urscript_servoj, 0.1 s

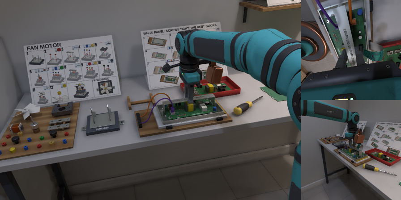R joints -19 0 101 0 79 96, 625 197 88, 1 0 -100, 97 23 1, 25. Camera -210 266 566, 86 9 -50, 5 -100 -8
servoj([-0.3352, 0.0015, 1.7607, 0.0002, 1.3702, 1.6765])
rq_move(197)

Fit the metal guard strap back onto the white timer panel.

rq_move(167)
